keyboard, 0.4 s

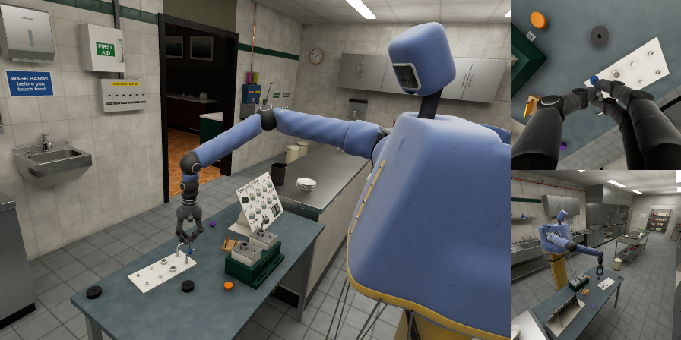R -241 740 1086, -1 100 0, -98 -1 -22, 0, tips 0 -10 175, 15 11 178, -15 2 175. Base. Camera 921, 3 34 94, 100 -8 0

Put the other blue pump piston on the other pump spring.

> d84 r29 w9 thumb 0 2 -1 index 0 -2 -1 middle 0 -2 -1
